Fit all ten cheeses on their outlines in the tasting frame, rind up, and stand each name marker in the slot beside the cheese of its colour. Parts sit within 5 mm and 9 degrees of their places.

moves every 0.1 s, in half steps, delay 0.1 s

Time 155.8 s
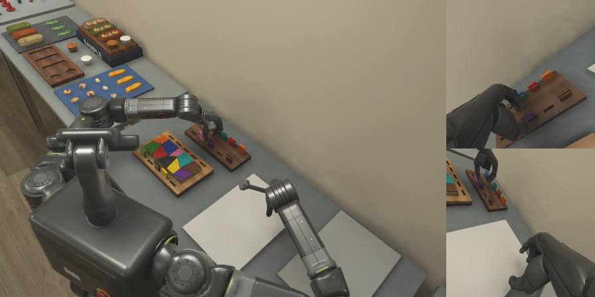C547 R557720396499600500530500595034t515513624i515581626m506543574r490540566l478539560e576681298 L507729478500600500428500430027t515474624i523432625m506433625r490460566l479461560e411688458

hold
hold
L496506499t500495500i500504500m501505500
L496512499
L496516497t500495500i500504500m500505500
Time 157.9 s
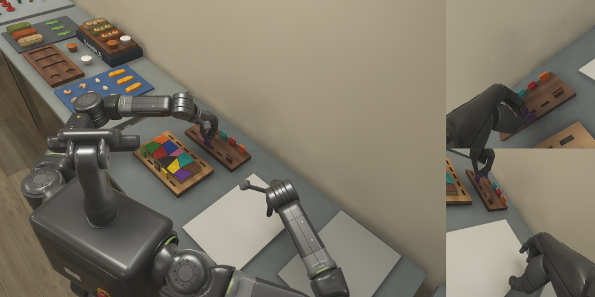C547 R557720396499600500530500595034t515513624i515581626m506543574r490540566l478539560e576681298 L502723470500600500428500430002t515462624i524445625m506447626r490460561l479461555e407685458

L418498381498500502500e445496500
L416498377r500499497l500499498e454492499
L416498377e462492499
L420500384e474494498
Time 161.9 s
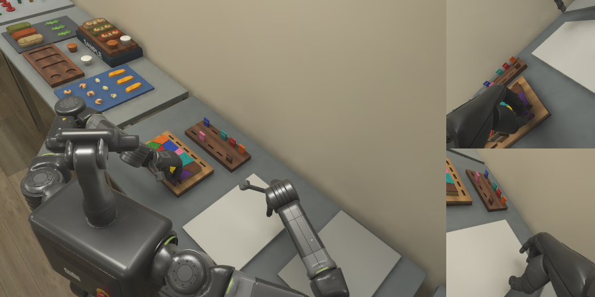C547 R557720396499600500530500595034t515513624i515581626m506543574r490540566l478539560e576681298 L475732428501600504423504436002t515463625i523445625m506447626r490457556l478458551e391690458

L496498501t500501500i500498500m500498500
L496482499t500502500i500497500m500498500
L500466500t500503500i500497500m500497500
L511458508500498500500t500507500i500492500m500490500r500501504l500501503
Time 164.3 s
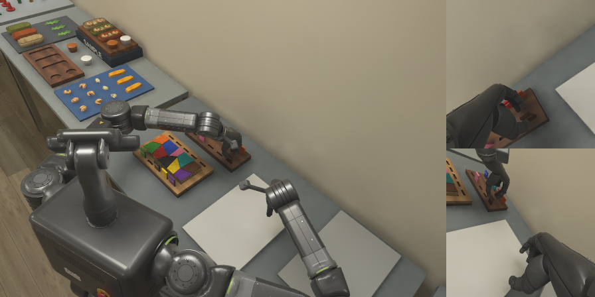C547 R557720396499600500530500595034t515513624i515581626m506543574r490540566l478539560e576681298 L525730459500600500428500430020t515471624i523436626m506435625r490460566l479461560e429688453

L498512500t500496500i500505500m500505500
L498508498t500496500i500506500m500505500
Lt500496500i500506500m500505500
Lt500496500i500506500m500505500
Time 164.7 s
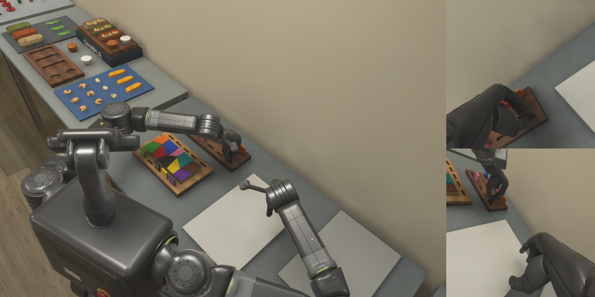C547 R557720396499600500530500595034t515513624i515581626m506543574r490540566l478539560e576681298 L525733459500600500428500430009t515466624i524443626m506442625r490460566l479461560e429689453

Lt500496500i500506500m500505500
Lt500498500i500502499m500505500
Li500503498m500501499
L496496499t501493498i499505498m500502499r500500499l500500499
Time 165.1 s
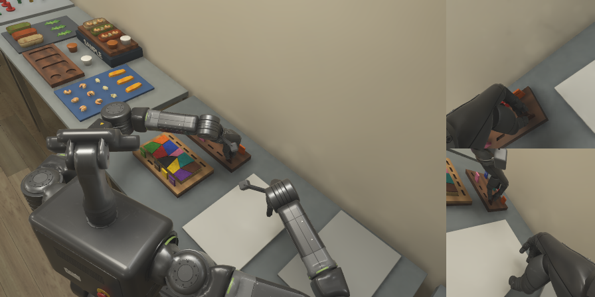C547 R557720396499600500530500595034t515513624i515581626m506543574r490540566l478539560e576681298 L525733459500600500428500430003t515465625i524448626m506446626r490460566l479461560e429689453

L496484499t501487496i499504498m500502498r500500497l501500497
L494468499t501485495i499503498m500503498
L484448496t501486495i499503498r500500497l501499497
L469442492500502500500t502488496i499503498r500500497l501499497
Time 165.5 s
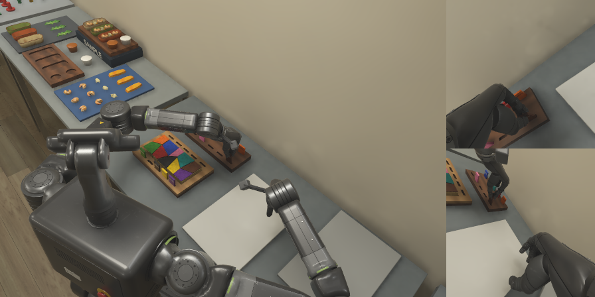C547 R557720396499600500530500595034t515513624i515581626m506543574r490540566l478539560e576681298 L525729459500600500428500430002t514464625i524449626m506446625r490460563l479461557e429688453

L440454483m500505497e451474515
L413478476r500500497l500500498e428484520
L397494471
L399500472500498502500m499504498r500499497l500500498
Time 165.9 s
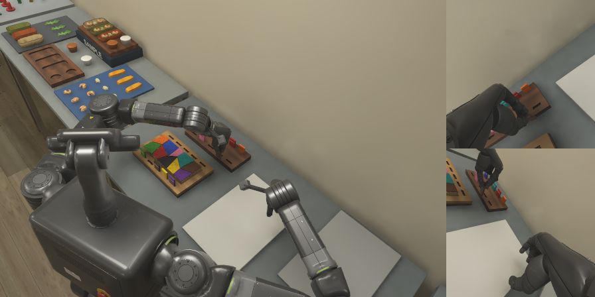C547 R557720396499600500530500595034t515513624i515581626m506543574r490540566l478539560e576681298 L513722456500600501428500431002t514464624i523450626m507446624r490460560l479460554e420684456

L422508479
L450518485
L475524492t503488496r499499499l500499499
L490524497
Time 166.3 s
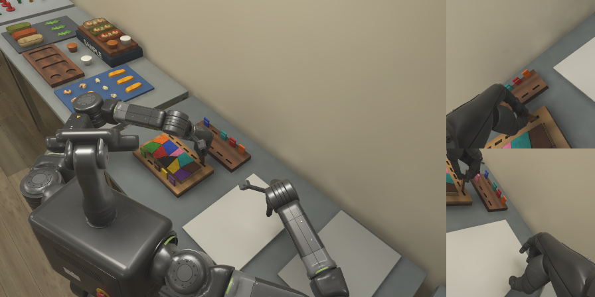C547 R557720396499600500530500595034t515513624i515581626m506543574r490540566l478539560e576681298 L500725452500600501429500430002t514464624i523450626m506446624r490459557l479460552e407685458

L496516499
L498510500r500499499l500499499
hold
hold
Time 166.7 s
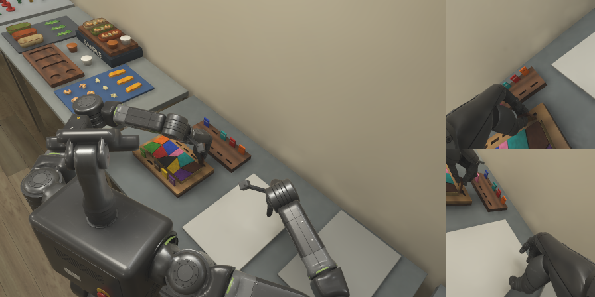C547 R557720396499600500530500595034t515513624i515581626m506543574r490540566l478539560e576681298 L499728452499600500428500430002t514464624i523450626m506446624r490458556l478459551e406687458

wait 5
L498500500500494498500
L502500502500484498500
L503500505499474496500
L505500507499470496500t504488496r500499500
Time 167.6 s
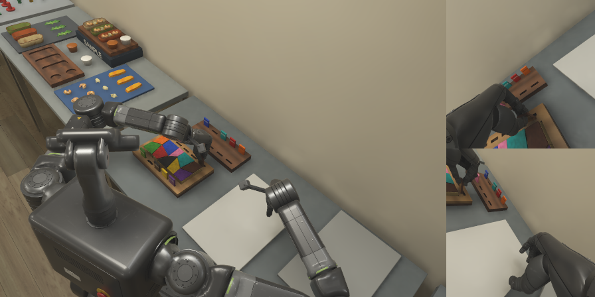C547 R557720396499600500530500595034t515513624i515581626m506543574r490540566l478539560e576681298 L499728452500600500431500427002t514464624i523450626m506446624r490458556l478458551e407688458

L503502505501476496500
L500502502500488498500
L498502500500496500500
L496504499
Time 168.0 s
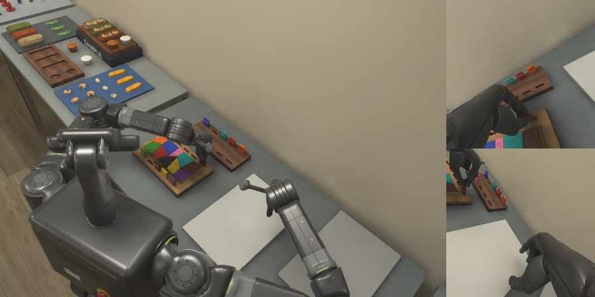C547 R557720396499600500530500595034t515513624i515581626m506543574r490540566l478539560e576681298 L501729453502600500444501417002t515465624i523450626m506446624r490457556l478458551e410688458

L498506500
L498508500
L498508500
L496508497e500498500
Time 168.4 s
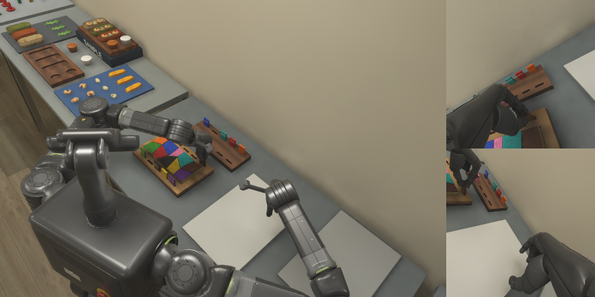C547 R557720396499600500530500595034t515513624i515581626m506543574r490540566l478539560e576681298 L501730453502600500444501417002t515465624i523450626m506446624r490457556l478458551e410689458

L496506499
hold
L498500500
hold
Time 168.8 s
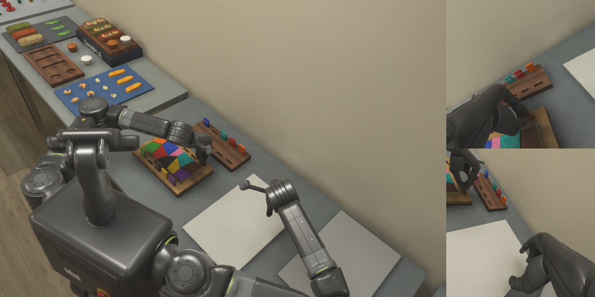C547 R557720396499600500530500595034t515513624i515581626m506543574r490540566l478539560e576681298 L501732453502600500444501417002t515465624i523450626m506446624r490457556l478458551e410689458

hold
Lt502494499i500501500m500502500
L496500499t500499500i500499500m500501500
Lt500501500m500499500
L498496500t500501499i500498500m500498499
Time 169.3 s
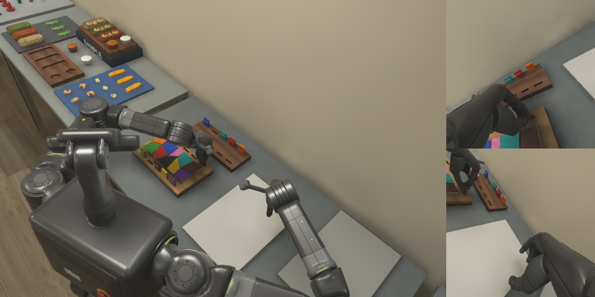C547 R557720396499600500530500595034t515513624i515581626m506543574r490540566l478539560e576681298 L501732453502600500444501417003t514465625i524449626m506446625r490457556l478458551e410689458

L498482500t501501499i500496501m500497499
L500466500t501502500i500494501m500497500
L509458505500502500500t501508500i500489499m500491501r500501502l500501503
L527460512500504500500t501510500i500481499m500490501r500502506
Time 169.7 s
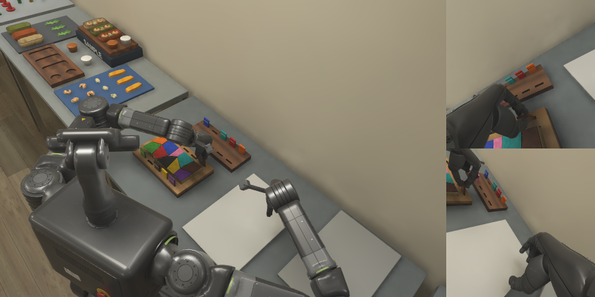C547 R557720396499600500530500595034t515513624i515581626m506543574r490540566l478539560e576681298 L501729453502600500444501417007t514468624i523449626m506443624r490457556l478458551e410688458

L557474528500510500500t500506500i501485500r500501505l501502506
L587486543500514500500t500501500i501492500r500501503
L610496554500518502500t500498500r500500502l500500503e588494478
L623500560500518502500r500500502l500500502e601492468
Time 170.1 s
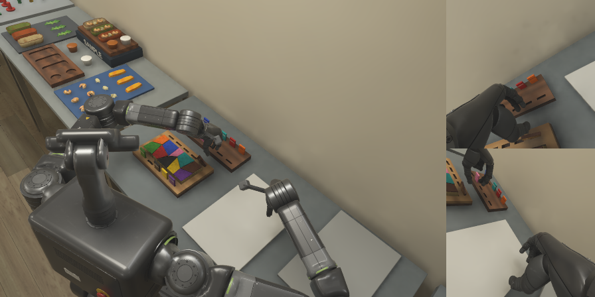C547 R557720396499600500530500595034t515513624i515581626m506543574r490540566l478539560e576681298 L511724458501600500439500421028t515476624i523432626m506433625r490459562l479461557e418686457

L615504557502518500500r500500502l500500502
L598508550502516498500t500499500r500500502
L566516534502512498500r500500502
L534520519
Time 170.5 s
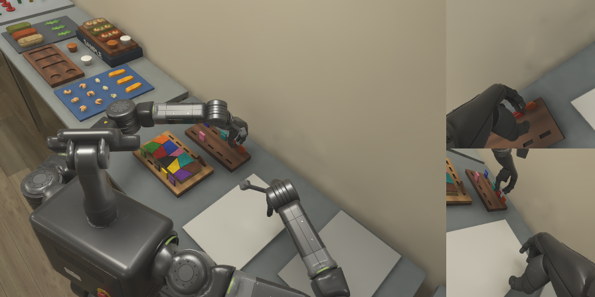C547 R557720396499600500530500595034t515513624i515581626m506543574r490540566l478539560e576681298 L533725469499600499430499428026t515474624i524433625m506433625r490459564l478461559e437685450

L511518508r500501501
L501510504
hold
hold
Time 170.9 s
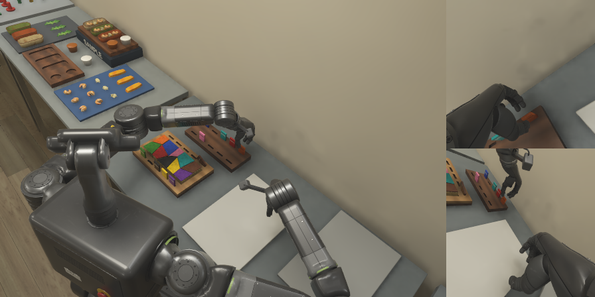C547 R557720396499600500530500595034t515513624i515581626m506543574r490540566l478539560e576681299 L538729471499600500428499430026t515474624i524433625m506433625r490460566l478460559e441687447

hold
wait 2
L496496497
hold
hold
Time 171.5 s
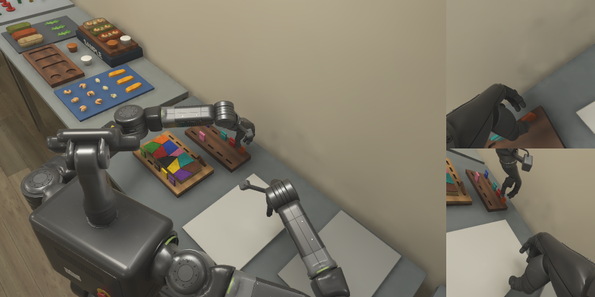C547 R557720396499600500530500595034t515513624i515581626m506543574r490540566l478539560e576681298 L538729471500600500428500430026t515474624i524433625m506433625r490460566l478460559e441687447

hold
L496504497t500498500i500503500m500502500
L496512497t500495500i500505500m500504500
L496516497i500505500m500504500
L498514500t500496500i500505500m500504500
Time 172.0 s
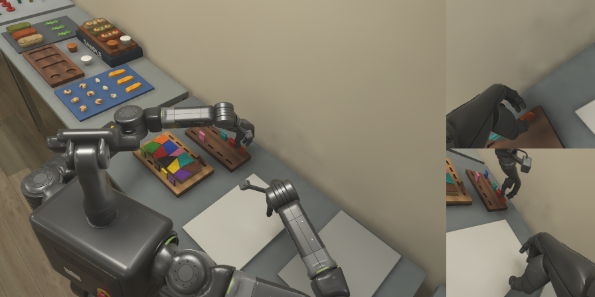C547 R557720396499600500530500595034t515513624i515581626m506543574r490540566l478539560e576681298 L538730471500600500428500430020t515471624i524436625m506436625r490460566l478460559e441688447

L498512500t500496500i500505500m500504500
L496508499t500496500i500505500m500504500
L496504497t500496500i500505500m500505500
Lt500496500i500505500m500505500
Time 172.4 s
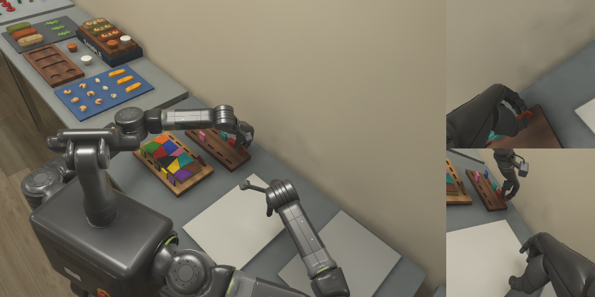C547 R557720396499600500530500595034t515513624i515581626m506543574r490540566l478539560e576681298 L538733471500600500428500430009t515466624i524442626m506441625r490460566l478460559e441689447

Lt500496500i500506500m500505500
L498496500t500496500i500505500m500505500
Lt500499499i500502499m500500499
L498496500t500494498i499503498m500501499r500500499
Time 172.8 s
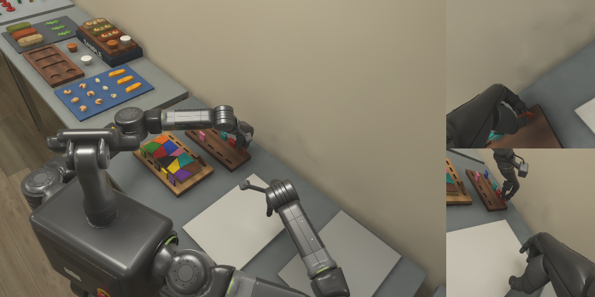C547 R557720396499600500530500595034t515513624i515581626m506543574r490540566l478539560e576681298 L538733471500600500428500430003t515464625i524447626m506446626r490460566l478460559e441689447

L496484499t501489496i498504498m500503498r500500497l500500498
L496466497t501488496i498505498m500504498l501500497
L496438497i499506498m500505498r500500497
L496424499t501490497r500500497l501499498e507456497
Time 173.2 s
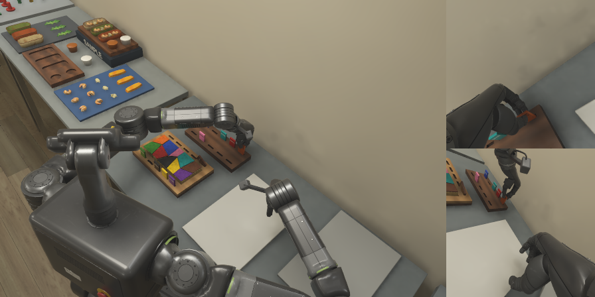C547 R557720396499600500530500595034t515513624i515581626m506543574r490540566l478539560e576681298 L538729471500600500429500430002t515462624i523446626m506445625r490460563l479460557e441688447

L490436501r500500497l500500498
L479460503r500500497l500500498
L448486509
L419494519r500499497l500499498
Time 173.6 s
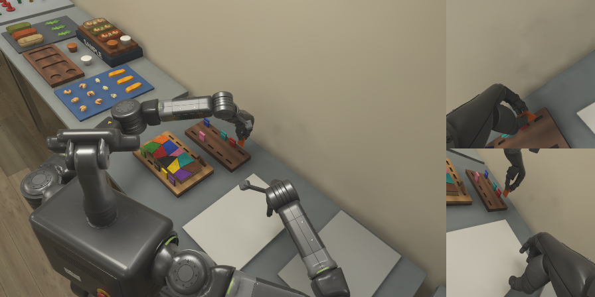C547 R557720396499600500530500595034t515513624i515581626m506543574r490540566l478539560e576681298 L535719471500600500428500430002t515463624i524447626m507445625r490460559l479460554e440682448

L387498524
L369496526e375506541
L361498527r499499499l500499498e370504532
L359498528e366504521
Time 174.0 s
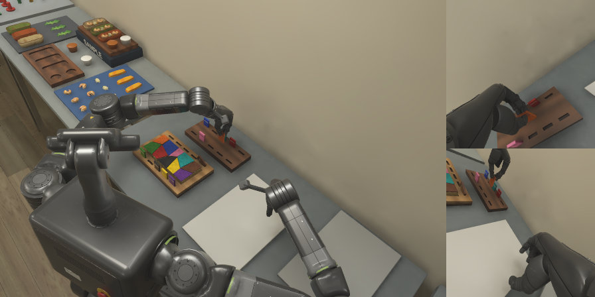C547 R557720396499600500530500595034t515513624i515581626m506543574r490540566l478539560e576681299 L514719476500600500429500430002t515463624i524447626m507445625r490459557l478459553e421683456

L357498528e365508511
L357498528t502490497r500498499e367508499
L363498527e372508490
L369498526e379506481
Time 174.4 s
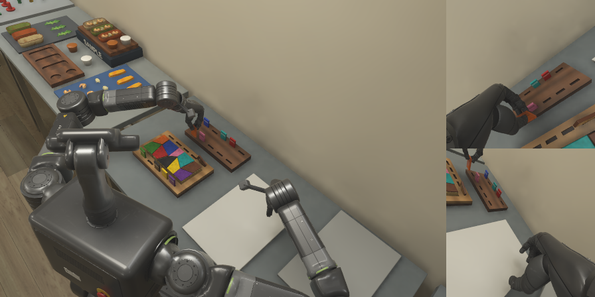C547 R557720396499600500530500595034t515513624i515581626m506543574r490540566l478539560e576681298 L487719482500600500429500430002t515463624i524447626m507445625r490458556l478458551e395685458

L390502521
L417504517
L452526509
L479542505
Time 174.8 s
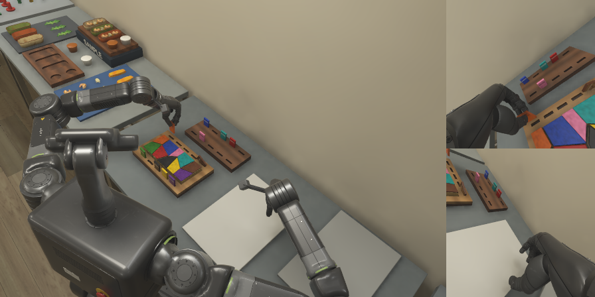C547 R556720396499600500530500595034t515513624i515581626m506543574r490540566l478539560e576681298 L467720486500600500429500430002t516463624i524447626m507445625r490457556l478458551e375686455

L494544501
L500532500
L498516500
L498506498
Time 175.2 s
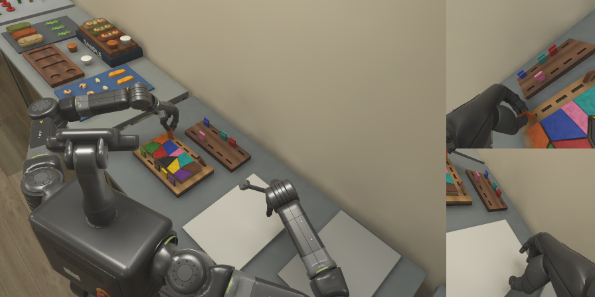C547 R557720396499600500530500595034t515513624i515581626m506543574r490540566l478539560e576681298 L466727486500600500428500430002t516463624i524446626m507445625r490457556l478458551e372690454

L498502498
hold
hold
hold
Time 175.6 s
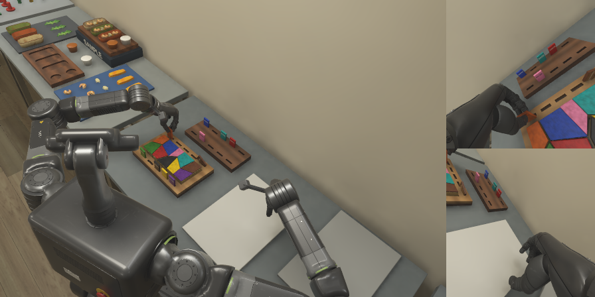C547 R557720396499600500530500595034t515513624i515581626m506543574r490540566l478539560e576681298 L466728486500600500428500430002t516463624i524446626m507445625r490457556l478458551e372690454

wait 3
L500500500502498498500
L500500500505496497500
L500500502505494497500
L500500502507492497500
